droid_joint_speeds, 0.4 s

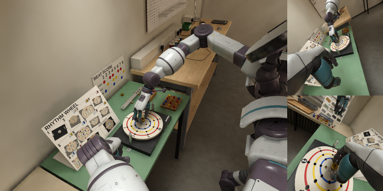R joints 127 37 -119 105 105 -31 -20, 679 -10 101, 0 -1 -100, 24 97 -1, 36, tips 21 30 153, 33 87 154, 9 86 154. L joints 95 83 -68 112 111 -62 -43, 598 387 216, 1 0 -100, -42 91 0, 42, tips 22 -27 153, 34 -89 154, 9 -89 154. Torso joints 446. Base. Camera 246 748 923, 39 -70 -60, -89 -46 -4

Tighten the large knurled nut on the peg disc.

[-0.35, -0.09, 0.50, -0.42, 0.66, -0.85, -1.59, 0.70, 0.000, 0.000, 0.000, 0.000, 0.000, 0.000, 0.000, 0.000, 0.000, 0.01, 0.00, 0.01, 0.00, 0.00, -0.01, 0.01, 0.64, 0.000, 0.000, 0.000, 0.000, 0.000, 0.000, 0.000, 0.000, 0.000, -0.004, 0.000, 0.000, 0.000]
